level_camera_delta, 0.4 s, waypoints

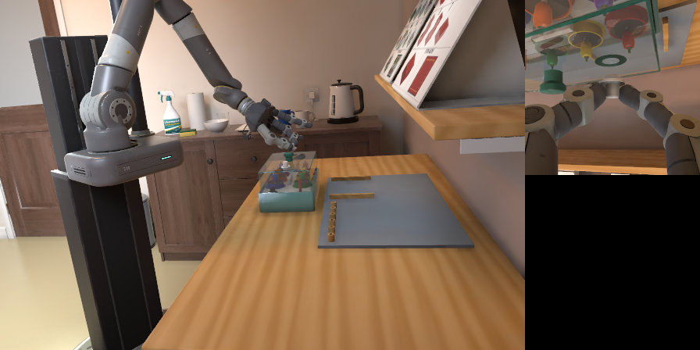R 64 260 1337, 68 64 -36, 54 -11 84, 11, tips 0 -19 176, 30 115 165, 0 16 178, -30 115 165. Base. Camera 422, -2 26 97, 100 9 0

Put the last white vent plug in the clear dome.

R498509502500500501489t500503499i500505496m500497499r500504496 B500500500
